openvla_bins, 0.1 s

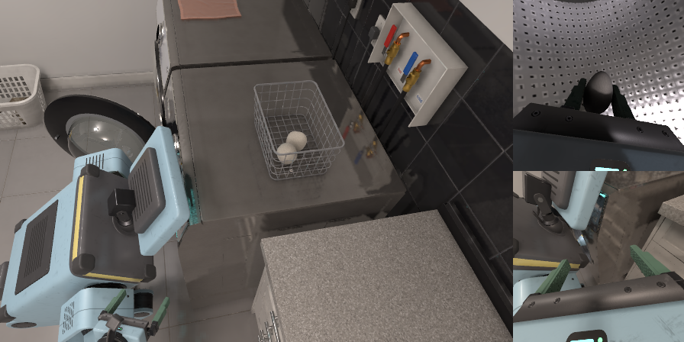R -285 324 848, 20 -44 87, 98 11 -17, 110. L -79 210 1738, 54 57 62, -19 80 -57, 44. Camera 1609, 9 -58 -81

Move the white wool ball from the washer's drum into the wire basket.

128 128 128 128 128 128 255 113 127 117 125 129 130 92
